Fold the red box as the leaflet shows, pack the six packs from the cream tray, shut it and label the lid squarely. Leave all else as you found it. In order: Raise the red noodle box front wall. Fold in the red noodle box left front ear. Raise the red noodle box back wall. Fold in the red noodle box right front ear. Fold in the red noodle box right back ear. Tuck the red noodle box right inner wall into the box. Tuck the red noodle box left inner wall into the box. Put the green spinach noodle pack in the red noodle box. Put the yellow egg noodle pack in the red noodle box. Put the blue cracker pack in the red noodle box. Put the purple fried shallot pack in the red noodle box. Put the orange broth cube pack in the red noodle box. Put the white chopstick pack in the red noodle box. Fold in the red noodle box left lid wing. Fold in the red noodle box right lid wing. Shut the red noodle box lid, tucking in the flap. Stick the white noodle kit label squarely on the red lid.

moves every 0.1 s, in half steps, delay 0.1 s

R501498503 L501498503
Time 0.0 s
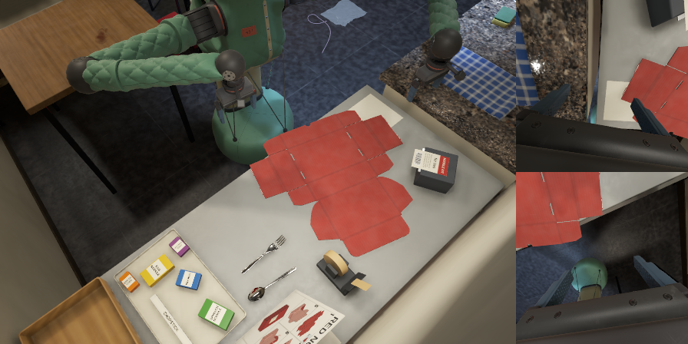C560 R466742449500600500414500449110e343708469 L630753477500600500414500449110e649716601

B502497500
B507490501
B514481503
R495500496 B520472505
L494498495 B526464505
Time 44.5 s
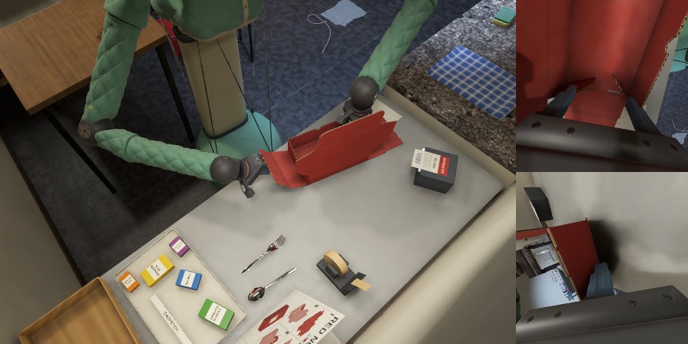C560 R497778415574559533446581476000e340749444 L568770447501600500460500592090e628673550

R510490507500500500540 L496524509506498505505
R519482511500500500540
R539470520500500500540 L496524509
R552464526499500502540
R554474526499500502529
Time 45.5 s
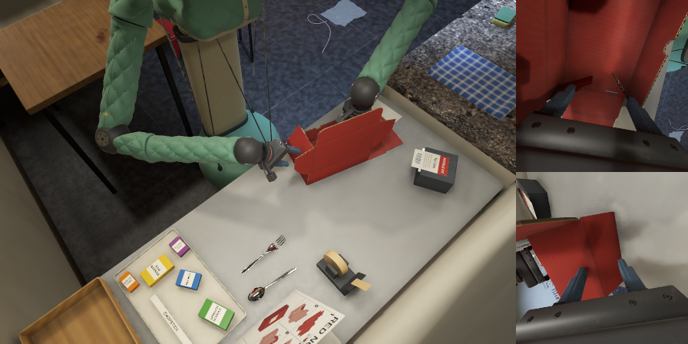C560 R516769423563572529434569471057e360750434 L567770447499600503460497591094e628673549

R541502521478500549500
R523514512476500553500
R510520507475500555500
R505526504477500556500
R501534503477500556500
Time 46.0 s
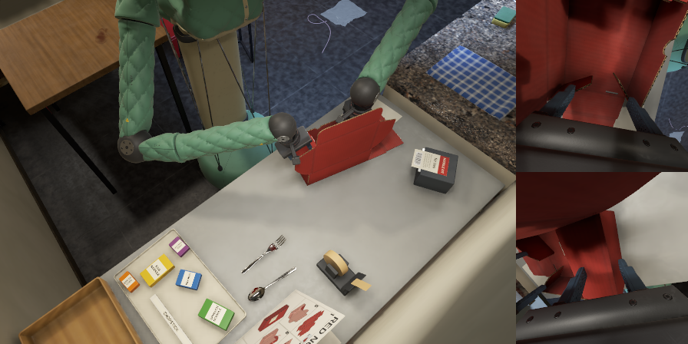C560 R522773426524596511412527461058e385745422 L567770447499600502460498592094e628673549

R499536502477500551500
R497524501484500535500
hold
hold
hold
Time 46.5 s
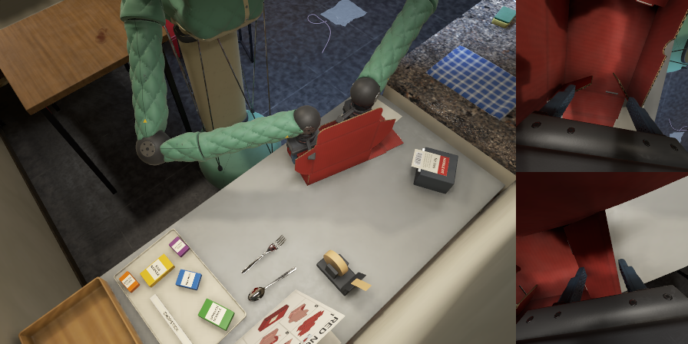C560 R522777426500600500408500460058e398742419 L567770447499600502460498592094e628673549

R491514491487500494472
R487528485474500490500
R482530487466500487500
R484518491469500486500
R491512496478498490500
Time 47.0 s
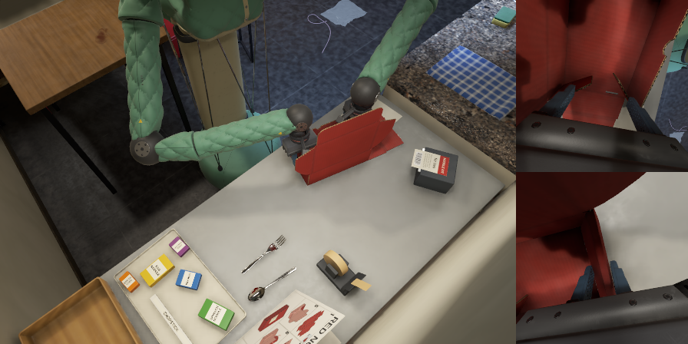C560 R520782423509598480408501460031e391743419 L567770447499600502460498591094e628673549

hold
hold
hold
R486506496499500502469
R481506494
R482506492493502501500e489494495
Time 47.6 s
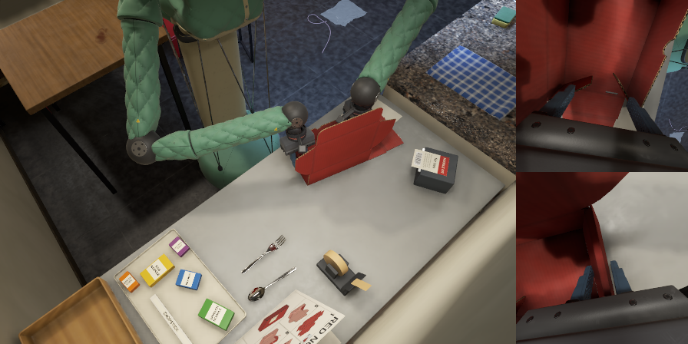C560 R519782423513596477409502459024e388743420 L567770447499600502460498591094e628673549

R485504493485500500500
R491504496478500495500
R496504498478500495500
R497506501485498493500
R497506503491500496500
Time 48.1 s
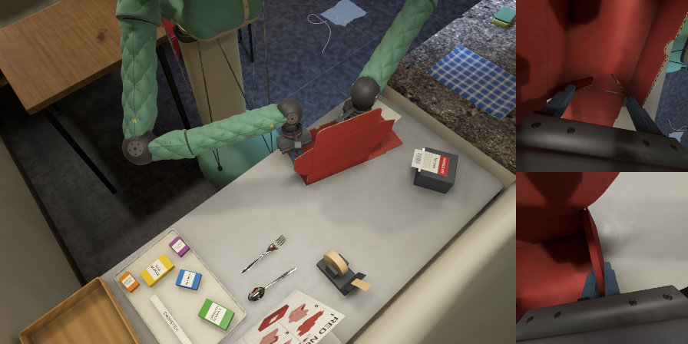C560 R518781422515593466409500460009e386742419 L567770447499600502460497591093e628673549

hold
hold
R497506503487500494508
R497508503480500491500
R497508503480500491500
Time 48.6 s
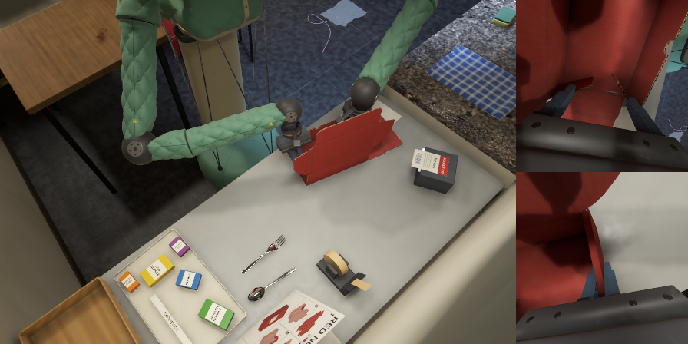C560 R518782422518589458408500460009e385742420 L567770447499600502460497592094e628673549

R496510505485500493508
R497516503
R497522503
R497526501
R497528501
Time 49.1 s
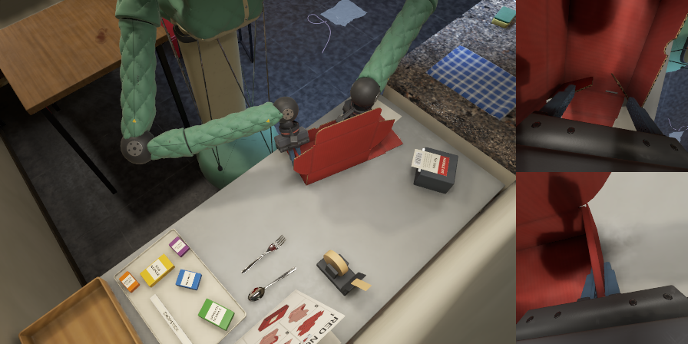C560 R517784422520587454408500460010e384744421 L567770447499600502460497592094e628674549

R497528501e499502502
R498528499
R498526499
hold
R499524497
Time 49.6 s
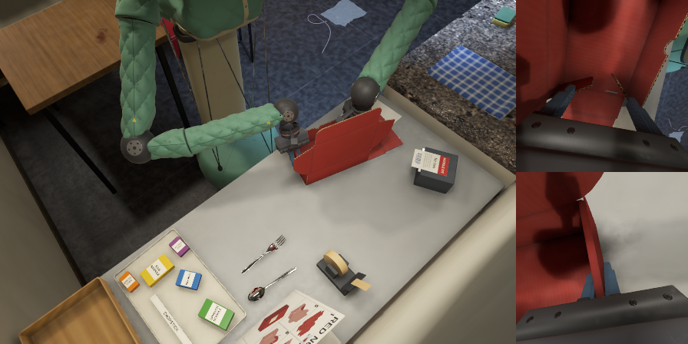C560 R517785423519588457408500460010e384743421 L567770447499600502460497592094e628674549

hold
hold
hold
R499516497493498497490 L502512505503500499460
R499508497 L505498509503498499460
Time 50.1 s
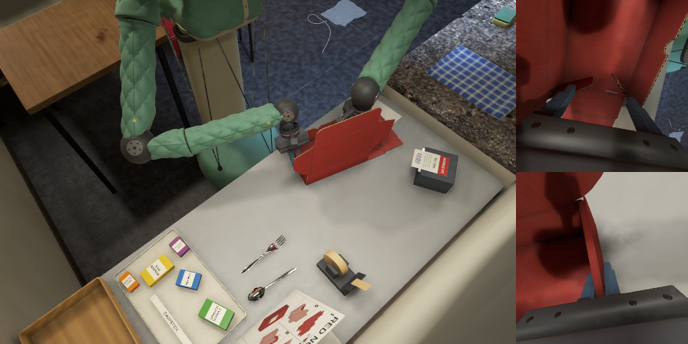C560 R517785423519588457408500460009e384743421 L567770447499600503460497592094e628674549

R499506497 L516476514502488501460e507484514
L523458521502476501460
L542458528498456499460
L558484537499438497460
L570506538501426498460
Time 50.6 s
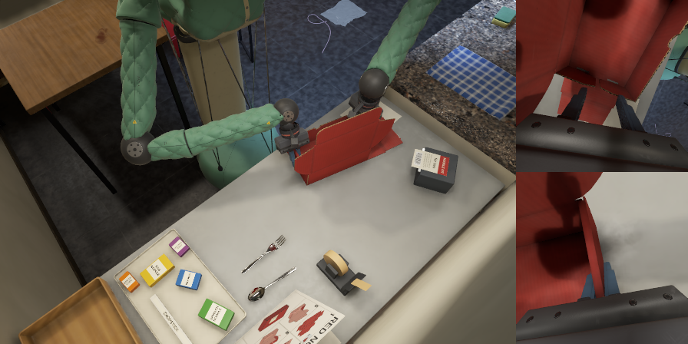C560 R518785423520587456409500459009e384743421 L578764454499600502429498571054e631670560

L573520533500426500500e508510545
L577532528499426497500
L581536525499426497460
L580540527499426497472
L584542529499424497500
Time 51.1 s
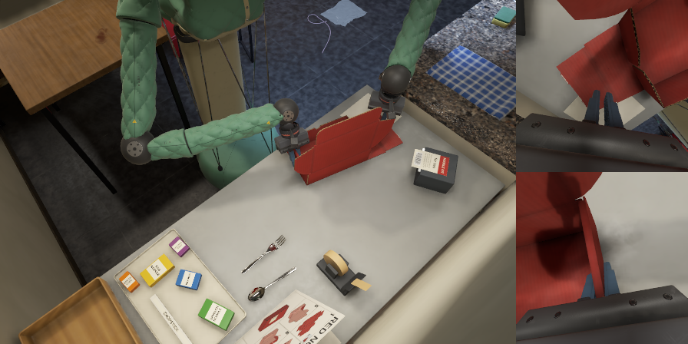C560 R518785423520588456409500459009e383743421 L597773460499600501402499517000e633674574

L581540530499426497500e500518529
L575540527499430497500e499516522
L554546518499450497500e497522507
L525550509498472499500e495526491
L504536502500490500500e495522482
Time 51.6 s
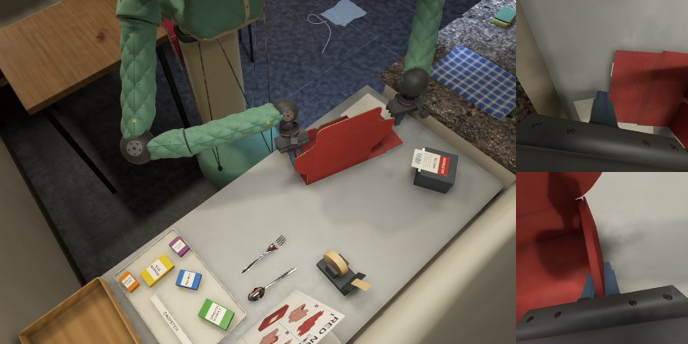C560 R518785423520588456409500459009e383743421 L613785466500600500405500468000e633678580

L496520498501496498500
L485508493
L479504493
L485500495
L492498499
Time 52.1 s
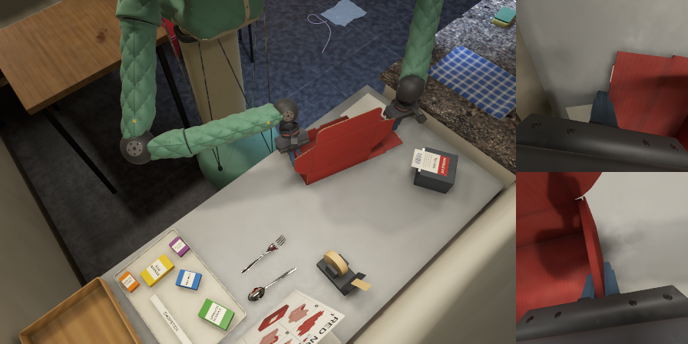C560 R518785423520588456409500459009e383743421 L612788465501600500406501465000e632680578

hold
hold
L494496499486502496500
L494494499474502490500
R498508499495500498500 L495492502461498485500
L493490501455494482500
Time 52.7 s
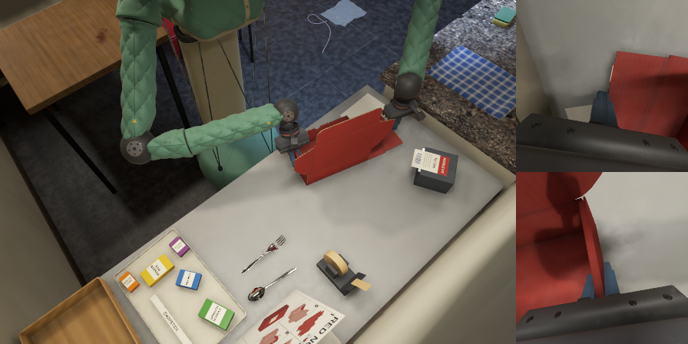C560 R517785423520588456409500459009e383743421 L612788465506599489406501466000e633680586

L490488502459484488500
L489486500469474497500e498512534
L490480498480476504500
R499508497 L490478498491484509500
L491478496498494528500e500502511
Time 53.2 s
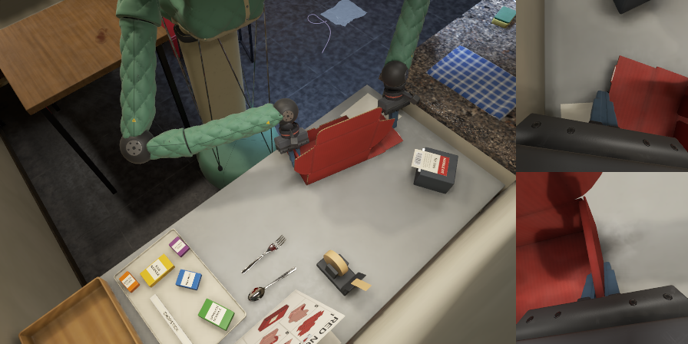C560 R517785423520588457409500459009e383743421 L611785465516592465413496450000e633682596

L493482492502502549500e495520515
L498484490503506563500e490542517
L493484490500512564500e484560515
L485482493494520563500e481572509
L476482494489526563500e480570495
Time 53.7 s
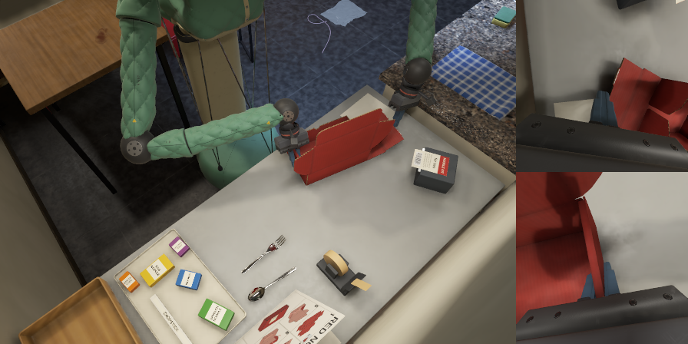C560 R517785423519588456409499460009e383743421 L610780463466588466423454456000e630691602

L469478495483526567500
L457470489477524571500
L451478487479518561500
L457508487491510525500
L464536488505504489500
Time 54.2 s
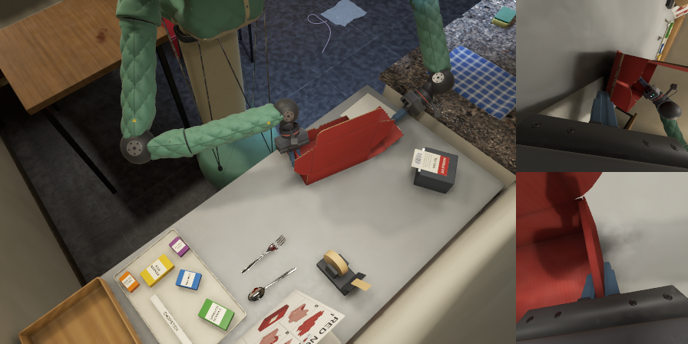C560 R517785423519588457409500459009e383743421 L602776461424555466450417477000e625706598

L464542488512502473500
L452528485512500479500e504496462
L445492482501500503500
L443478481493502521500
L478472490
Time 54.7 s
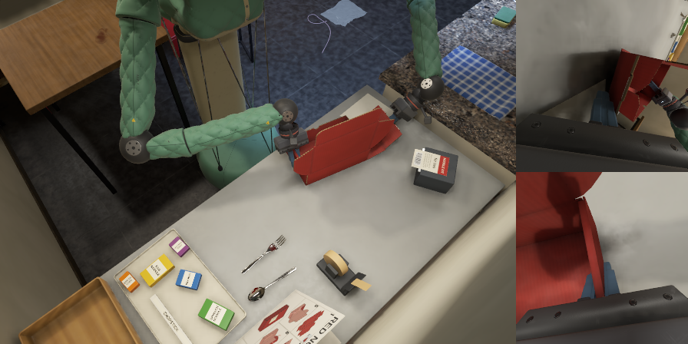C560 R517785423519588457409500459009e383743421 L593780457429563468443422474000e625706595

hold
hold
L497496503500500500500
L496494500500500500540
L490488498500500500540
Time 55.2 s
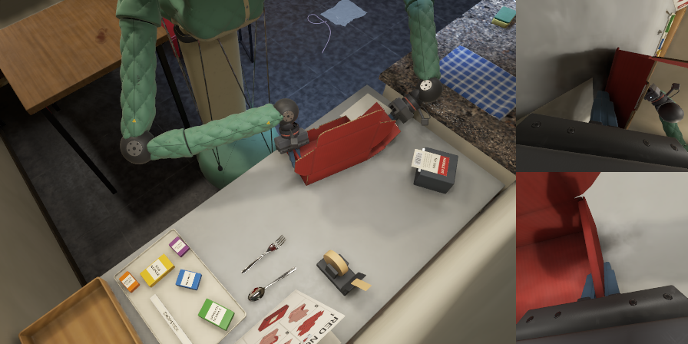C560 R517785422519588456409500459009e383743421 L592778456426559467446419476006e625706595

L477478492500500500540
L458466486501500498531
L446462478
L448474479502500496500
L452486480503500493500e501496468
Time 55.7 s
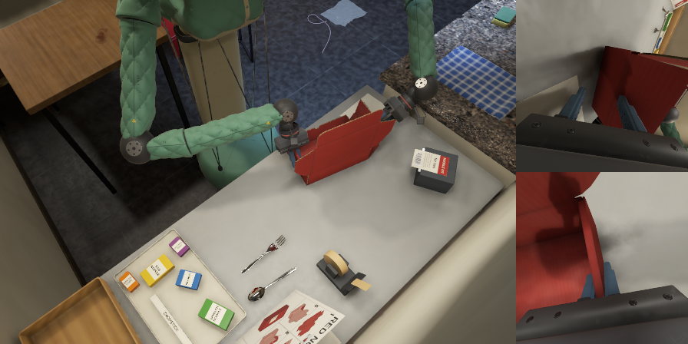C560 R517785423520588456409500459009e383743421 L584772453426559467446419476058e626706593

L452484480508500482500e507482459
L446478478511500470500e510470448
L444482479516502464500e510466434
L447492481520502456500e507464420
L462508487523502449500e505464415
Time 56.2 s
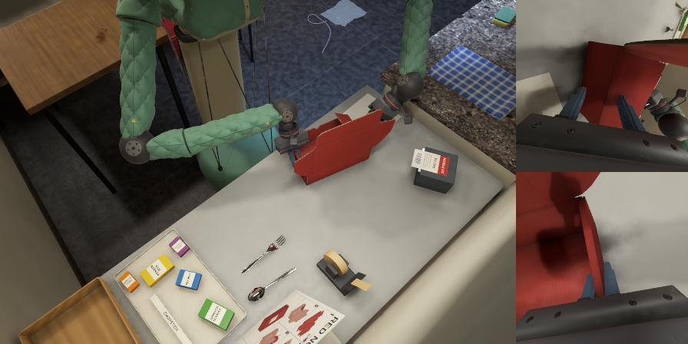C560 R517785422519588456409500459009e383743421 L571769447444580476427439468058e628697581

L479518493523500444500
L490522498525500445500
L496526500524500447500
L497534501525500445500
L499534502521500453500
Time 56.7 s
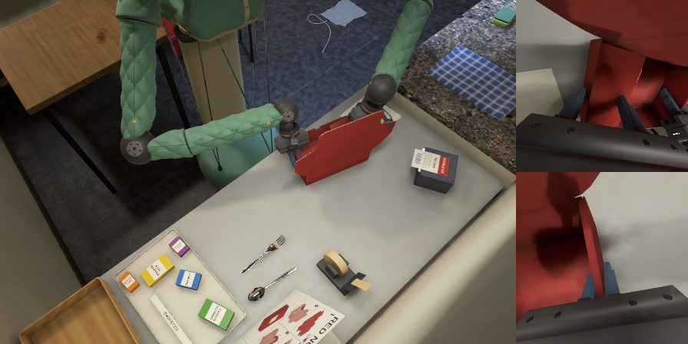C560 R517785422519588457409500459009e384743421 L568774446482598492410481460058e627691561

L499520502513500471500
hold
hold
hold
L510514502488500492472e500504504
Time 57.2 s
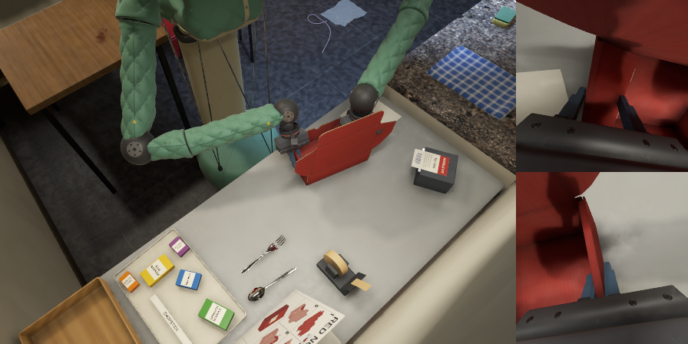C560 R517785422519588457409500459009e384743421 L568777446500600500409500459059e626691554

L518526499475500487500
L521528503467500485500
L513520506466502487500
L506512505478500490500
hold
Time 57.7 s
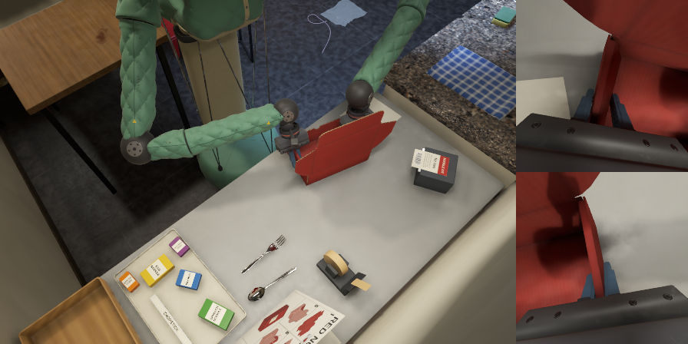C560 R517785423519588457409500459009e384743421 L572782446509597478408500460031e627693564

hold
hold
L507502503500500500469
L513502506498500499500
L512500508494500495500
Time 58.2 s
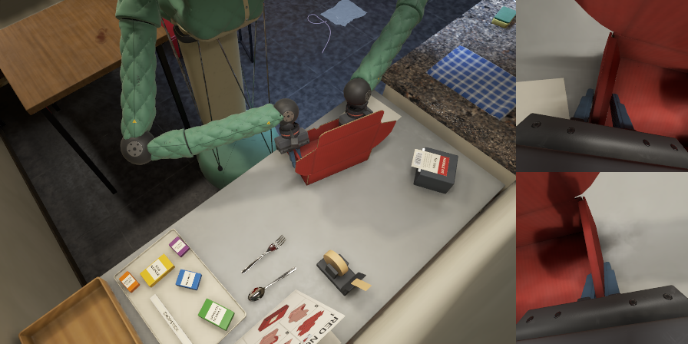C560 R518785423520588457409500459009e384743421 L572782446509597476409499459025e628693565

L508500506487502490500
L503500503482502487500
L497502501481502489500e499510513
L496504500484502493500
hold
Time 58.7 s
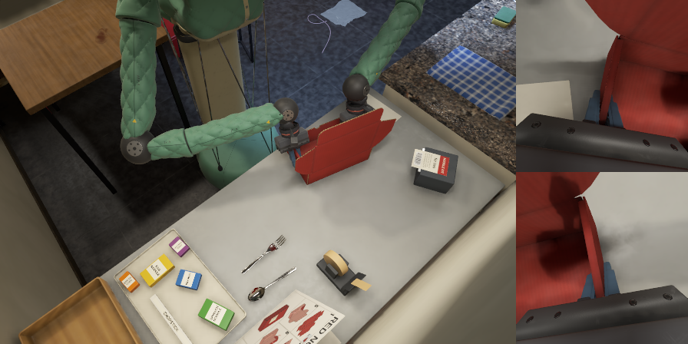C560 R518785423520587455409500459009e384743421 L574781447516593466409500459010e628694569

hold
hold
R497498501500500500500 L495504502
hold
hold
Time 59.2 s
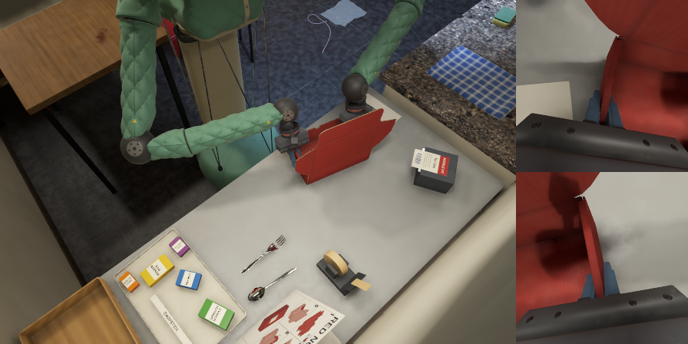C560 R518785423520587456409500459009e384743421 L574782447516592465409500459009e628694569

hold
R497496501
hold
hold
hold
R497498501500500500500
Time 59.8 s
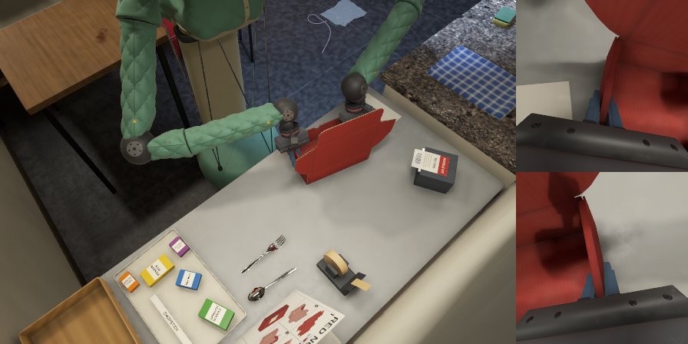C560 R517785423519588457409500459009e384743421 L574782447516592464409500459009e628694570

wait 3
R498496499498500499510 L497504501491502496508
R498496499498500499507 L497504501485502493500
L497506501482502492500
R497502501 L497510501484500493508
R498508499498502499500 L497514501
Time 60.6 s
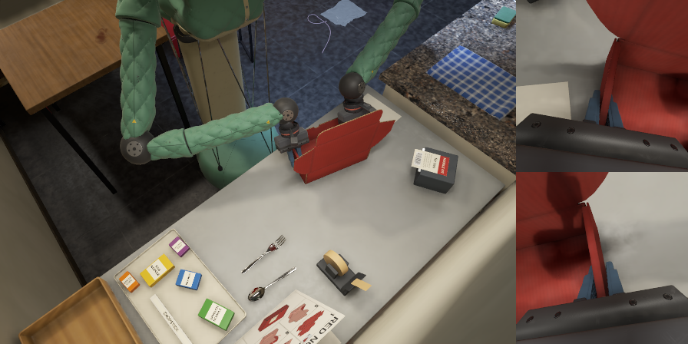C560 R517785423520588456409500459016e383743421 L574782447520587456409500459010e628697573

R500516496496502498500 L497522501
R498520495 L497526501
R498522495 L499528502
L499528502
R498522495 L500530500
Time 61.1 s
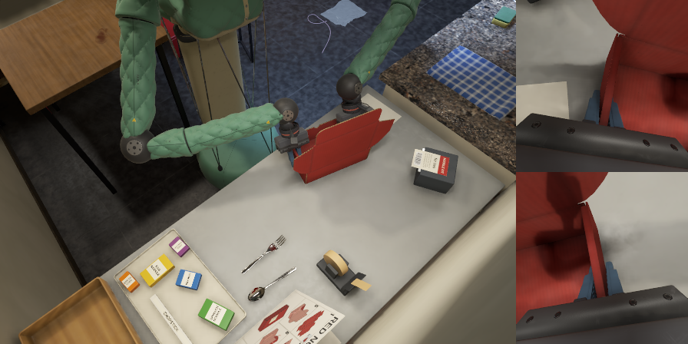C560 R518785423520588456409500459016e384744421 L573785447520587456409500459010e627698572

R498522495
L501526498
hold
hold
hold
